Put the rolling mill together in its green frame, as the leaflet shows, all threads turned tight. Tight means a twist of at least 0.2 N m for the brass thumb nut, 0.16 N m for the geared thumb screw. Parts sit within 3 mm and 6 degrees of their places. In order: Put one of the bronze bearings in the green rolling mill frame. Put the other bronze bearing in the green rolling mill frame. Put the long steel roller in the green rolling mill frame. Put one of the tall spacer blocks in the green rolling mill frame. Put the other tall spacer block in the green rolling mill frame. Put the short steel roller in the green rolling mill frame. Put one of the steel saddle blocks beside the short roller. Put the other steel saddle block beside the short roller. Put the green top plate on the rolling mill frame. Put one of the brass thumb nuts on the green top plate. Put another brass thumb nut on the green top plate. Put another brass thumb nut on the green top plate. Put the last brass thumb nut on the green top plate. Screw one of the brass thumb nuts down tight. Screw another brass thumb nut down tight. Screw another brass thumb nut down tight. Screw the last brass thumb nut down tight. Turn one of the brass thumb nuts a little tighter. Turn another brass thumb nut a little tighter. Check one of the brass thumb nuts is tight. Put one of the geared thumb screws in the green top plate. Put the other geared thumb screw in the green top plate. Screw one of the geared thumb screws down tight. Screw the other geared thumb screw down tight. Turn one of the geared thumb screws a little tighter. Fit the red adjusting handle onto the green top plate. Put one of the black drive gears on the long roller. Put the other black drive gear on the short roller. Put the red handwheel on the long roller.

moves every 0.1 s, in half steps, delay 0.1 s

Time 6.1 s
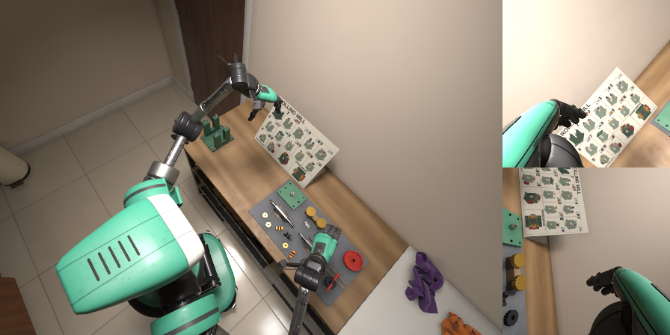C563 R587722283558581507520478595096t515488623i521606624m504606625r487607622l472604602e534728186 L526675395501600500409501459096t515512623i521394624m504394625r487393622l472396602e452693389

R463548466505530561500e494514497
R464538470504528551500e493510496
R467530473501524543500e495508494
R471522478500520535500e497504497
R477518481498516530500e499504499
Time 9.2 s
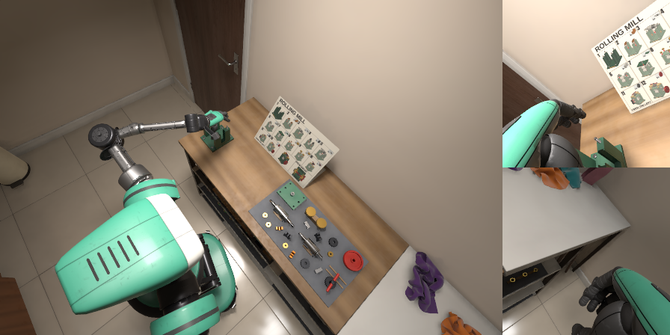C563 R591770173500600498588499452025t515527624i521567625m504566625r488567622l472570609e496690155 L480733419513598517443522421096t515512623i521394624m504394625r487393622l472396602e376700375

R523540386496548501500
R519536395497544500500
R516532411497538500500
R512524440497528500500
R505512473
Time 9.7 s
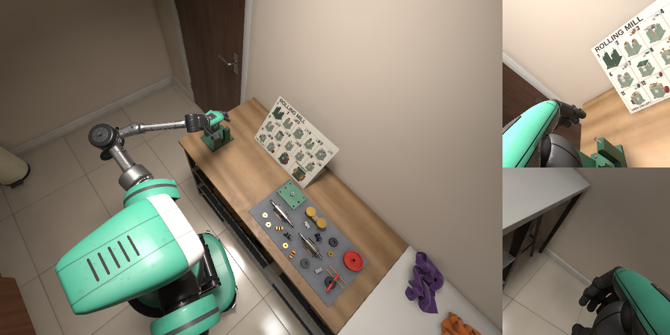C563 R596779147499600496565498424025t515527624i521567625m504566625r488567622l472570609e502700155 L480733419512598518443522421096t515512623i521394624m504394625r487393622l472396602e376700375

hold
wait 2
L500500500
hold
R501500501
hold
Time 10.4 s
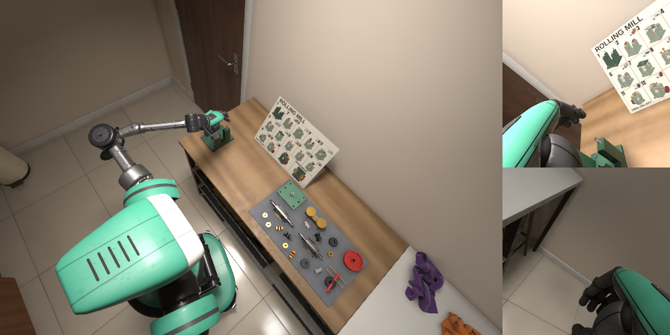C563 R597780144498600496560497420025t515527624i521567625m504566625r488567622l472570609e503702156 L480733419512598518443522421096t515512623i521394624m504394625r487393622l472396602e376700375

hold
hold
B500502501
B500509503
R501498501 B499519507
B499530512
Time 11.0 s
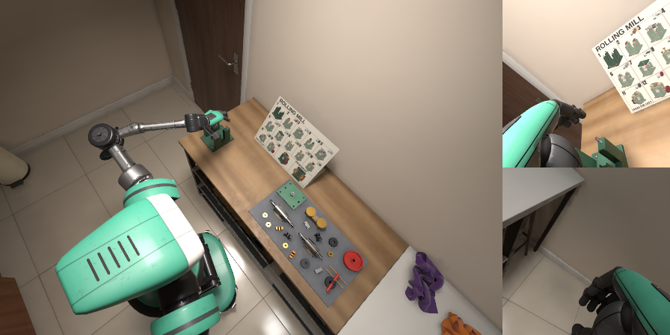C563 R597781145498600496561498421025t515527624i521567625m504566625r488567622l472570609e503702157 L480732420512598518443522421096t515512623i521394624m504394625r487393622l472396602e375700376

B498539515
B498546517
B498550519
B498553521
B497553521
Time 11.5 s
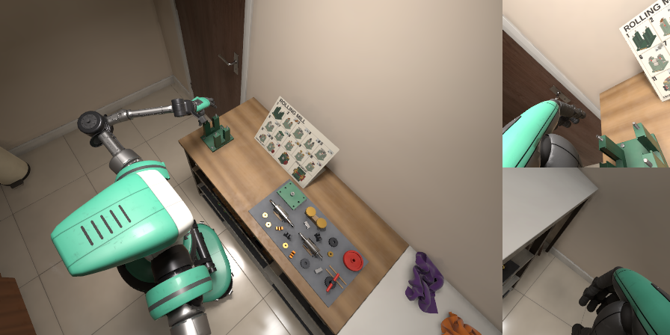C563 R595780170499600496564498424025t515527624i521567625m504566625r488567622l472570609e500703180 L463733439511598518447521418096t515512623i521394624m504394625r487393622l472396602e360700391

B497551520
B498546517
B499539515
B499530512
B499520508
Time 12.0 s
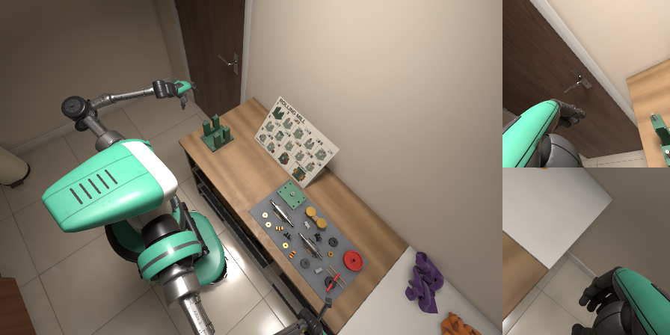C563 R588779208499600495570497429025t515527624i521567625m504566625r488567622l472570609e494703206 L437733465510598519453521414096t515512623i521394624m504394625r487393622l472396602e340700407

B500510503
B501508503
B501515506
B502526510
B504537513
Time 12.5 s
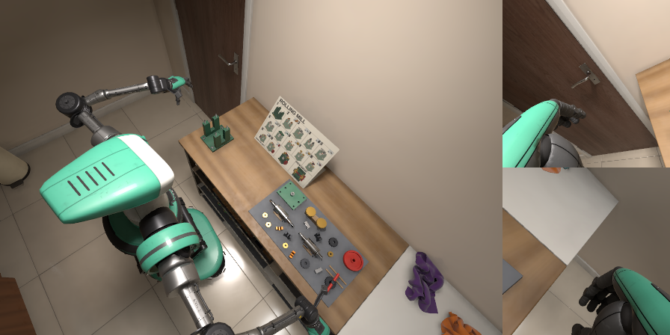C563 R587781216499600496572498430025t515527624i521567625m504566625r488567622l472570609e492703215 L430732470509598520455522413096t515512623i521394624m504394625r487393622l472396602e333700412

B505546517
B505553520
B505556521
B505556521
B505554520
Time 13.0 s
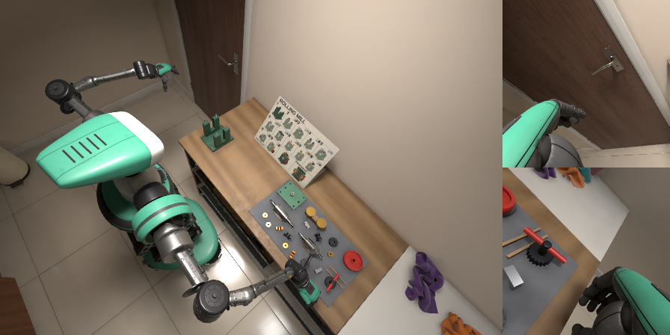C563 R581780251499600495576497435025t515527624i521567625m504566625r488567622l472570609e486703242 L408733495508598520461521411096t515512623i521394624m504394625r487393622l472396602e315700429

B505550518
B504542516
B503533513
B502522508
B501510503
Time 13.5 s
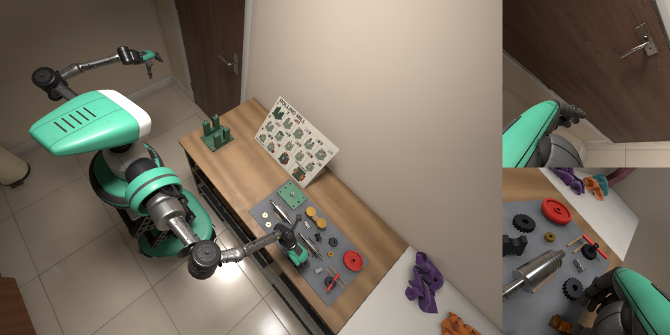C563 R572779284500600495580497440025t515527624i521567625m504566625r488567622l472570609e479703268 L384733516507598520467521408096t515512623i521394624m504394625r487393622l472396602e297700444

hold
hold
hold
hold
hold
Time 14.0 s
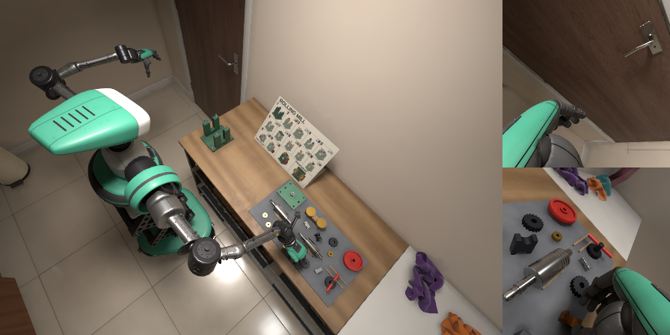C563 R572781286499600495580498440025t515527624i521567625m504566625r488567622l472570609e478703271 L383732517507598521467522408096t515512623i521394624m504394625r487393622l472396602e295700445

hold
hold
hold
hold
hold
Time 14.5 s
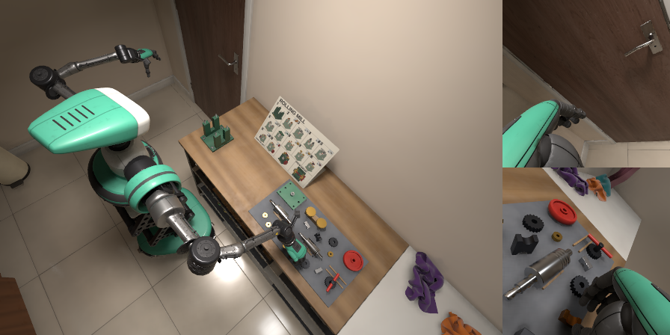C563 R572780286500600495580498440025t515527624i521567625m504566625r488567622l472570609e478703271 L383733517507598520467522408096t515512623i521394624m504394625r487393622l472396602e295700445

R500516497
R500534494500502497500
R500544494
R502542496
R501534499
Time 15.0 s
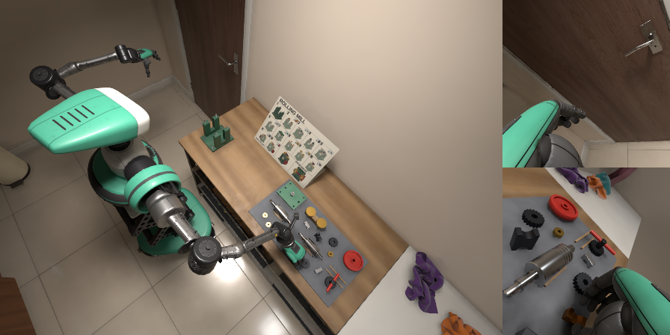C563 R572786285501600496580497440025t515527624i521567625m504566625r488567622l472570609e479705271 L383733517507598520467521408096t515512623i521394624m504394625r487393622l472396602e295700445

R500524500
R500512500
hold
hold
R500502500
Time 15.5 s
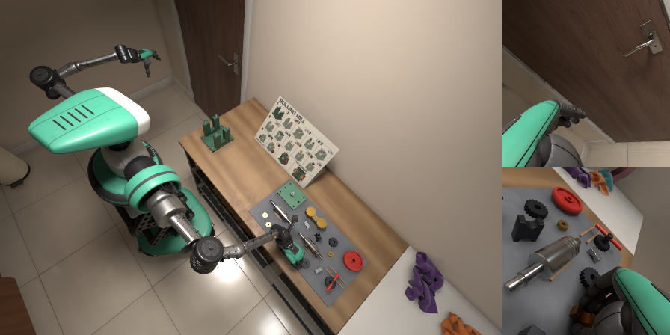C563 R572791285501600495580497440024t515527624i521567625m504566625r488567622l472570609e480708272 L383733517507598520467522408096t515512623i521394624m504394625r487393622l472396602e295700445

Rt500503500i500497500m500497500r500497500l500497500
Rt500505500i500495500m500495500r500495500l500495500
R500500500t500505500i500495500m500495500r500495500l500495500
Rt500506500i500495500m500495500r500495500l500494500
Rt500506500i500494500m500494500r500495500l500494500
Rt500506500i500494500m500494500r500495500l500494500
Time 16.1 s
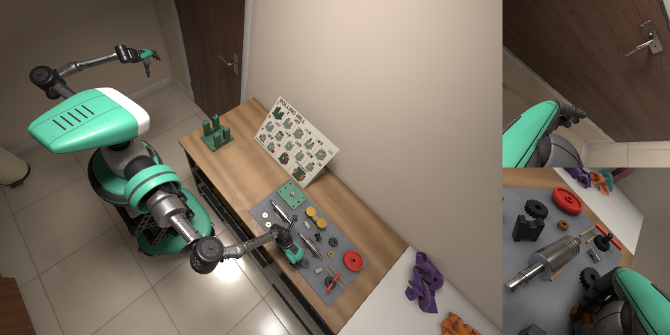C563 R572791285501600495580497440015t515531625i521561626m504561626r488562622l472564609e480708272 L383733517507598520467521408096t515512623i521394624m504394625r487393622l472396602e295700445

Rt500503499i500499499m500499499r500494500l500494500
Rt501508497i500497498m500499498r500495500
Rt501512496i500495498m500498498
Rt501513496m500497499
Rt501511497
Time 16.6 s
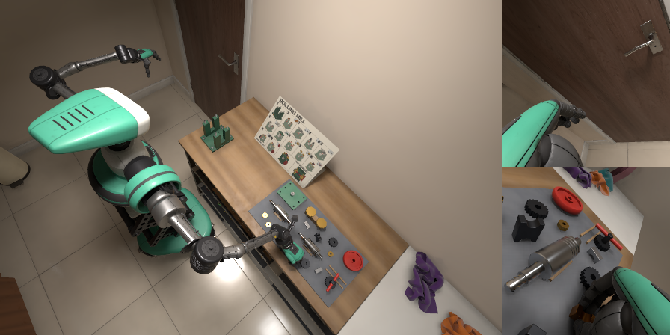C563 R572791285501600495580497440011t515533625i521559625m504559625r488554622l472556609e480708272 L383733517507598520467521408096t515512623i521394624m504394625r487393622l472396602e295700445

Ri499494498
hold
hold
Rr501502500l500502500
Rl499504501
Rr500505502l499504501
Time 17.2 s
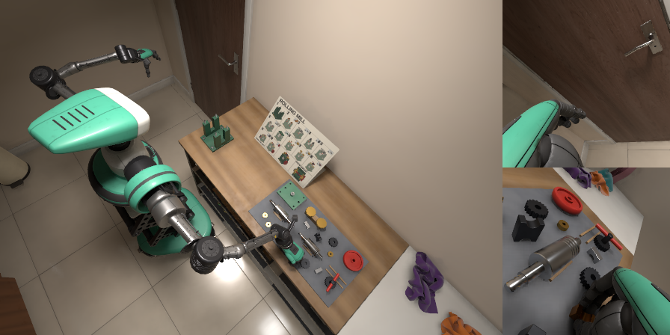C563 R572791285501600495580497440011t515533624i521559625m504559626r488554622l472556609e480708272 L383733517507598520467521408096t515512623i521394624m504394625r487393622l472396602e295700445

Ri500495498r501505502l499504501
Rr501505501l499504501
Rl499504501
Rr500504501l500504501
Rr500504501l500505500
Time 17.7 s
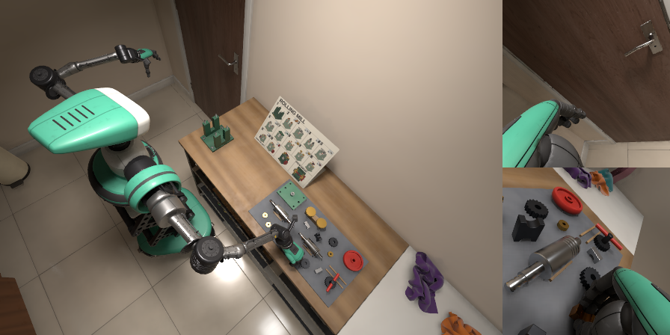C563 R572791285501600495580497440011t515534624i521560625m504559626r489560623l470563611e480708272 L383733517507598520467521408096t515512623i521394624m504394625r487393622l472396602e295700445

hold
hold
hold
hold
R499500499
hold
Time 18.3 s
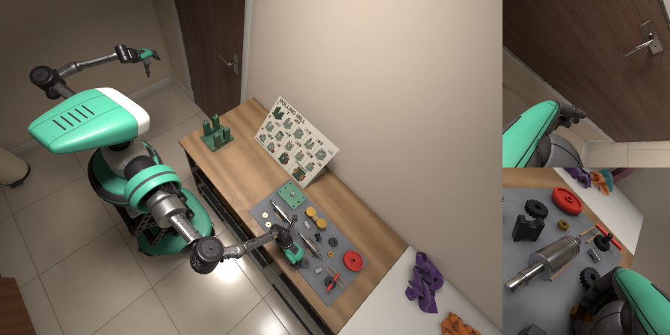C563 R572791285501600495580497440011t515534624i521560625m504559626r489564624l470568611e480708272 L383733517507598520467521408096t515512623i521394624m504394625r487393622l472396602e295700445

hold
hold
R500478500r500509501l501512499
R497454506500498500500
R483436526501486501500r500509500l501512499
R467434553501474501500r499509500l502512498
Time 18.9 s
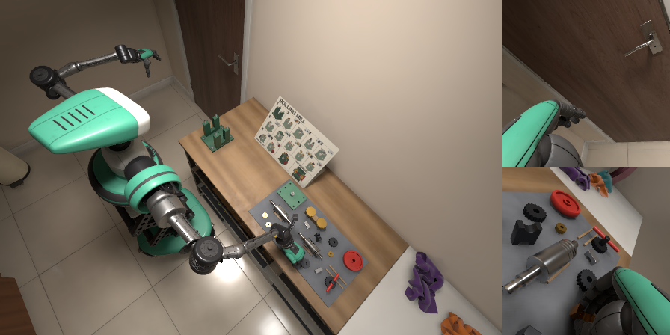C563 R572787285501600495580497440011t515534624i521560625m504559626r489571625l471577611e479705271 L383733517507598520467521408096t515512623i521394624m504394625r487393622l472396602e295700445

R454432570503466503500r499509500l503510498
R447432582501460504500r499510499l502509498
R446432586501458504500
R446434586503458506500
R445434584503458506500
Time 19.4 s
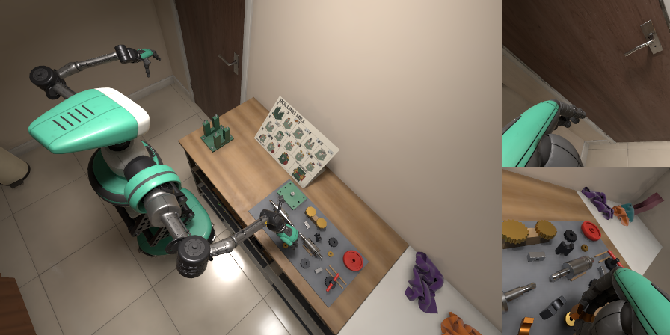C563 R560769303500600496595499467011t515534624i521560625m504559626r488584624l473592608e471689268 L383733517507598520467521408096t515512623i521394624m504394625r487393622l472396602e295700445

R446432586504458504500
R444432587504458504500
R444434587503456506500
R443442591501456504500
R441452596501454504500
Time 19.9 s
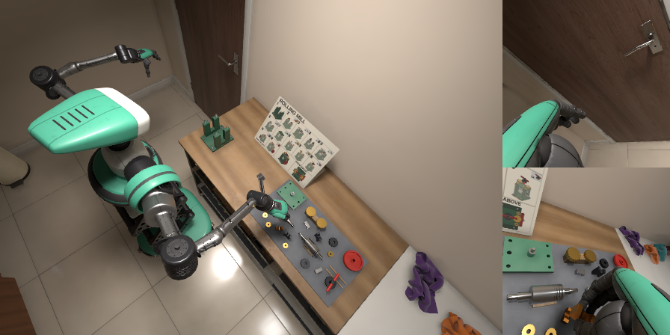C563 R545752326498600497600502505011t515534624i521560625m504559626r488585624l473592608e464682267 L383733517507598520467521408096t515512623i521394624m504394625r487393622l472396602e295700445

R438466598503452506500
R437478600501450507500
R435490604500450506500
R435496601500450506500
R443500588501456504500
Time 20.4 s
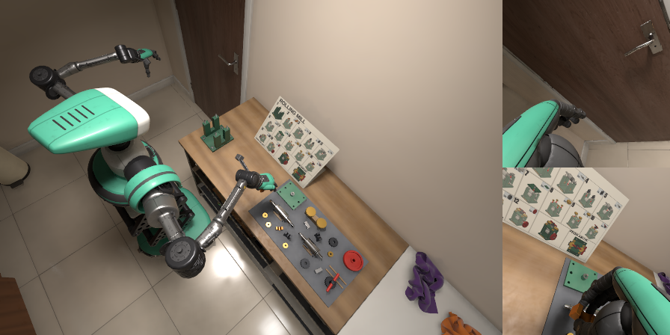C563 R529744352495600495588506547011t515534624i521560625m504559626r488585624l473592608e469688268 L383733517507598520467522408096t515512623i521394624m504394625r487393622l472396602e295700445

R453500576501464504500
R456500571500466503500
R453500573500464503500e567654569
R449500580498460504500e559630590
R441496593497456503500e554592605
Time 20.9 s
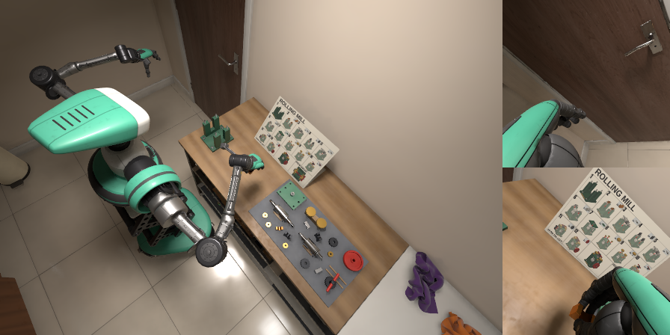C563 R515744373494600492566509575011t515534624i521560625m504559626r488585624l473592608e486717278 L383733517507598520467522408096t515512623i521394624m504394625r487393622l472396602e295700445

R437498600497454503500e547564612
R434500602497450503500
R433502604497450503500
R433504601497450503500
R433508601499452501500
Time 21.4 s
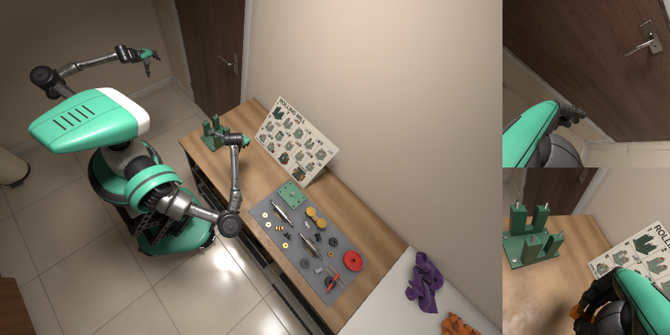C563 R499744399497599487528514595011t515534624i521560625m504559626r488585624l473592608e497734308 L383733517507598520467521408096t515512623i521394624m504394625r487393622l472396602e295700445

R433512601499452501500
R433514601499452501500
R434516599499450501500
R434516599499450501500
R434516599497452500500
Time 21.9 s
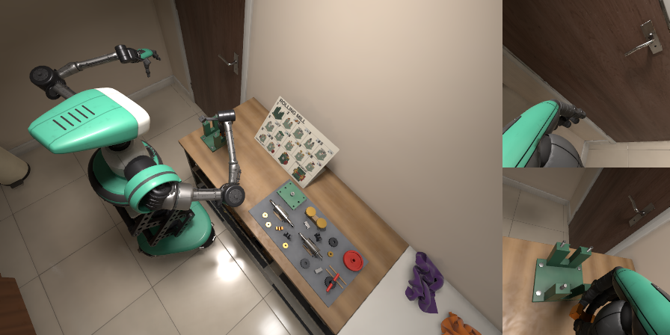C563 R481748425503598482482518597011t515534624i521560625m504559626r488585624l473592608e497737339 L383733517507598520467522408096t515512623i521394624m504394625r487393622l472396602e295700445

R434516599497452500500
R439518595499454501500
R443522588499458501500
R457530565500470500500
R476540536501484501500
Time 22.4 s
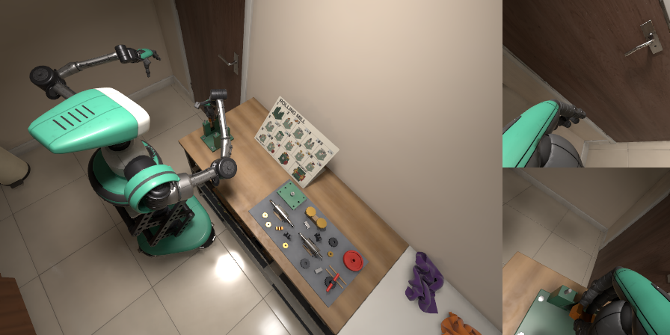C563 R465753451511598481443522579011t515534624i521560625m504559626r488585624l473592608e486733367 L383733517507598520467521408096t515512623i521394624m504394625r487393622l472396602e295700445

R492536512501494501500
hold
R503502500
hold
R500500500
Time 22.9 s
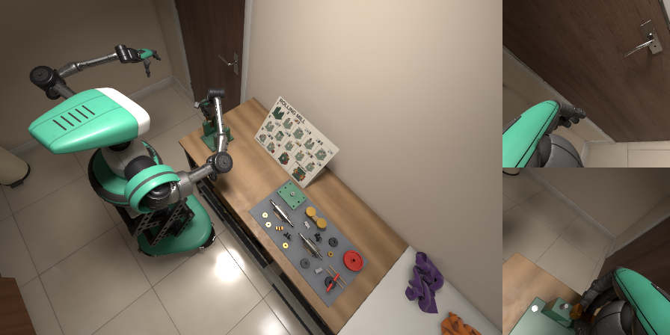C563 R462759456512598482437522575011t515534624i521560625m504559626r488585624l473592608e482734371 L383733517507598520467521408096t515512623i521394624m504394625r487393622l472396602e295700445

R501504501503496500500
R508508506507490502500
R510508505507490502500
hold
hold
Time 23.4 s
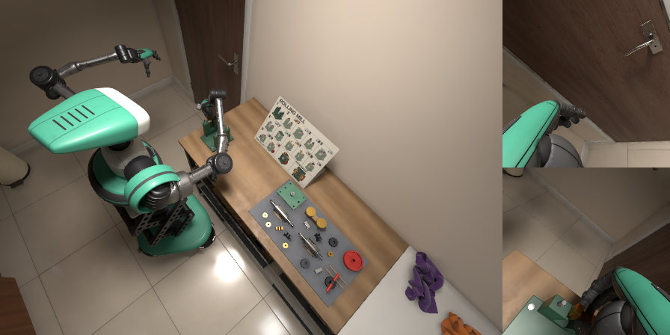C563 R463760457512598486433519572011t515534624i521560625m504559626r488585624l473592608e482735370 L383733517507598520467521408096t515512623i521394624m504394625r487393622l472396602e295700445

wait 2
R500500500
R500502500
R500506500
R500506500
R503504500
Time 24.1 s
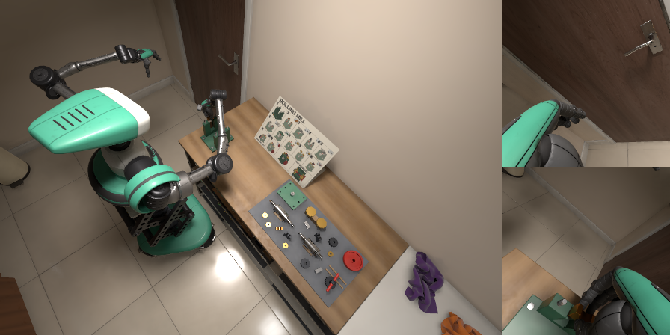C563 R463761457512598486433519572011t515534624i521560625m504559626r488585624l473592608e482735370 L383733517507598520467521408096t515512623i521394624m504394625r487393622l472396602e295700445

R506502503
R503502503
R501502501r500510498l499507497
R498504504
Rr500510498
